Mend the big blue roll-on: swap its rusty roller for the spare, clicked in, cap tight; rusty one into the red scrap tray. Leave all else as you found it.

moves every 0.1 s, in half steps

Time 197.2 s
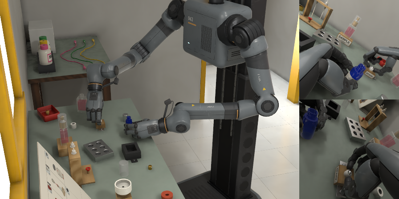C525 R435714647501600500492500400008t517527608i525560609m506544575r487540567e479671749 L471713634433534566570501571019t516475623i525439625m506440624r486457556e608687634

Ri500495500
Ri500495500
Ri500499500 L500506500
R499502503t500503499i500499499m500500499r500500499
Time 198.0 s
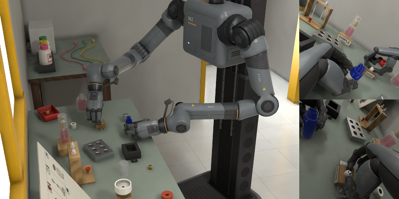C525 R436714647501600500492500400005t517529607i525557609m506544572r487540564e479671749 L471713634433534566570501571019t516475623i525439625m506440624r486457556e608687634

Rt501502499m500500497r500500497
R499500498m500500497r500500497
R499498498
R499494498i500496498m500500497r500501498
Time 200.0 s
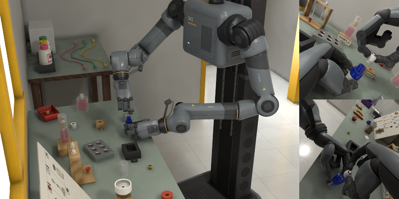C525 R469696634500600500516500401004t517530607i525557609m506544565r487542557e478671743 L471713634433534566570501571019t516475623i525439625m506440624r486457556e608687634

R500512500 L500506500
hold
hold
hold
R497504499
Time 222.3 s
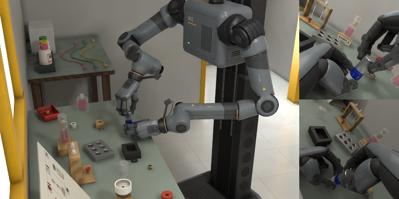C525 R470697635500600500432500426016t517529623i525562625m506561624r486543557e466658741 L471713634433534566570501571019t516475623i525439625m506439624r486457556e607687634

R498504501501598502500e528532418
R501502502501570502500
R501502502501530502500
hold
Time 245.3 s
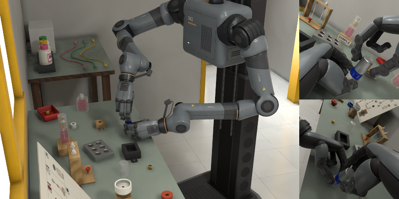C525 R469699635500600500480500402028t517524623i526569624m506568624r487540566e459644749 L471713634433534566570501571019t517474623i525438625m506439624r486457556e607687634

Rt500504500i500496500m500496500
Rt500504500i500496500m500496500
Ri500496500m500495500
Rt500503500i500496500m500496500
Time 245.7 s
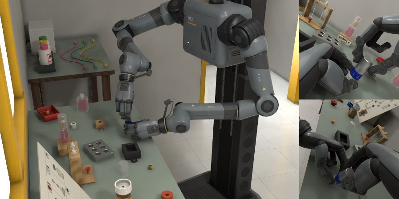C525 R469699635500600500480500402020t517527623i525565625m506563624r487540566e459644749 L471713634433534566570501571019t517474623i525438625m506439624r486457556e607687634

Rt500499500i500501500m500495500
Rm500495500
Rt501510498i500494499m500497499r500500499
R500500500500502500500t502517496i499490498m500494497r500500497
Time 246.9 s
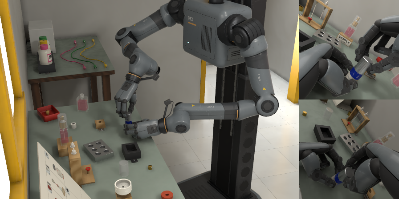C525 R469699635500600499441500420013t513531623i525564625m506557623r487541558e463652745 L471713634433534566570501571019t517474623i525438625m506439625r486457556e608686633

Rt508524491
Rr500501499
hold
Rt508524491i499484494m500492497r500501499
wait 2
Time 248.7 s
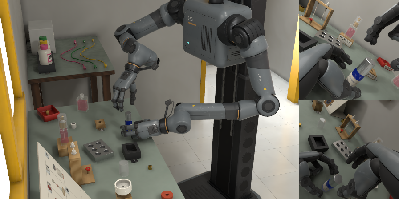C525 R468688636499600493439494421059t516509624i527585625m506584625r487540565e461649748 L471713633433534566570501571059t517491624i527416625m506416624r487460565e608686633

R470454537454512503500r500500501 L531480474
R468456538451512502500m500501500 L538470466499500498500r500500501
R466462539449514503500 L537460464493500492500
R463470541449514503500 L533452468486500487500
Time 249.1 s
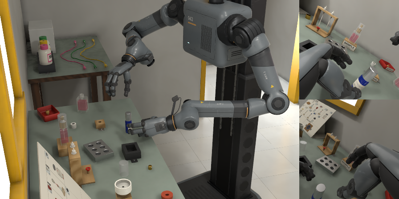C525 R459676644495589454432463437060t517509624i527585625m506585625r487540566e470652769 L480706625434539564570500572060t517492624i527415625m506415624r487460567e616682628

R458478544449514503500 L529444473482500485500
R458484544452512503500 L526442477484500484500
R467492536461510503500e578546544 L525444475484500484500
R478496526471508502500e565542524 L525448475484500484500
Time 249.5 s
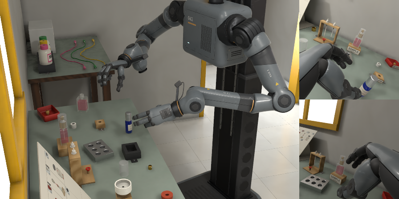C525 R452672651489572431428446455060t517509624i527585625m506585625r487540566e486659784 L485695620439553559570501572060t517492624i527415625m506415624r487460567e620679625

R487500514485504501500e541528509 L521456480488500486500
L515468485491500491500
L507482492
hold
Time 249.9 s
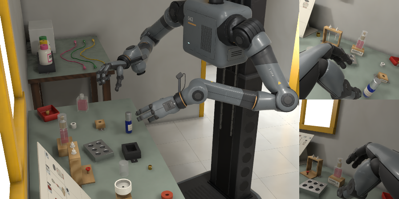C525 R450672653487567427428443460060t517509624i527585625m506585625r487540566e491663785 L489688617443561555570501572060t517492624i527415625m506415624r487460567e621677621

hold
R500500500
hold
hold
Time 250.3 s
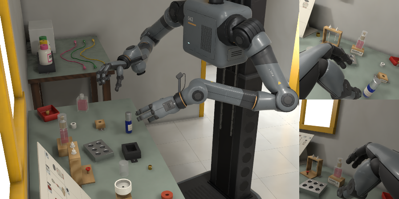C525 R450672653487567427428443460060t517509624i527585625m506585625r487540566e491663785 L489688617443561555570501572060t517492624i527415625m506415624r487460567e621677621

hold
hold
hold
hold
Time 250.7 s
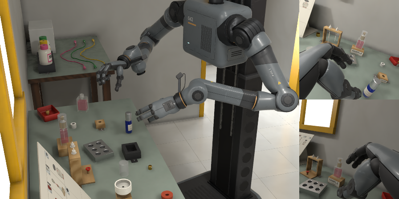C525 R450672653487567427428443460060t517509624i527585625m506585625r487540566e491663785 L489688617443561555570501572060t517492624i527415625m506415624r487460567e621677621

done
